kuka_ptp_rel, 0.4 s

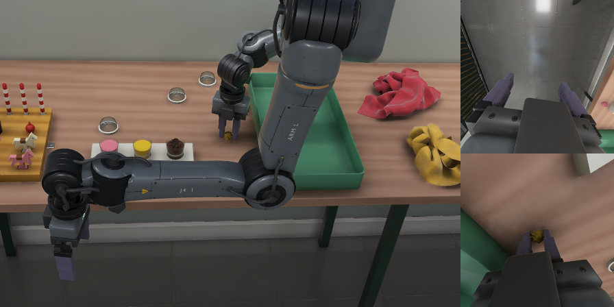R joints -34 23 -8 105 -33 -63 -30, 180 -270 18, 0 0 -100, 99 -17 0, 27. L joints 3 0 14 97 -4 -100 -10, 438 336 160, 0 0 -100, 0 -100 0, 94. Torso joints 691. Base. Camera 135 1137 1132, 2 -76 -64, -99 -8 7

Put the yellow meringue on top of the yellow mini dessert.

R: PTP_REL {A1 -1.46, A2 -2.68, A3 4.55, A4 4.78, A5 -6.84, A6 -3.83, A7 2.41}
R: GRIP(26.5)
